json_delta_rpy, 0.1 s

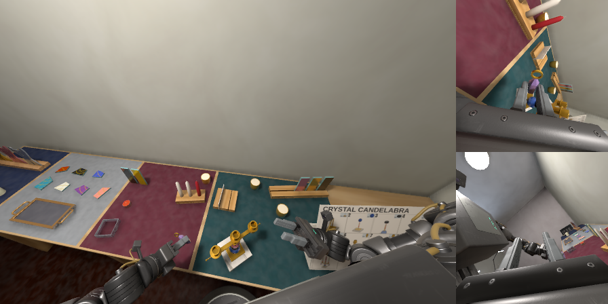R 263 -221 1141, 30 85 42, 91 -12 -40, 43. L 359 95 979, 55 -62 -56, 7 -64 77, 18. Base. Camera 131 -20 1617, 71 -18 -68, -25 -97 0

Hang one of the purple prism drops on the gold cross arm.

{"right": {"position": {"x": -3.3, "y": -11.3, "z": 2.5}, "rotation": {"roll": 3.8, "pitch": 0.4, "yaw": -0.8}}, "left": {"position": {"x": -4.3, "y": -2.0, "z": -2.7}, "rotation": {"roll": 1.4, "pitch": -2.6, "yaw": -2.8}, "grip": 0.13}}
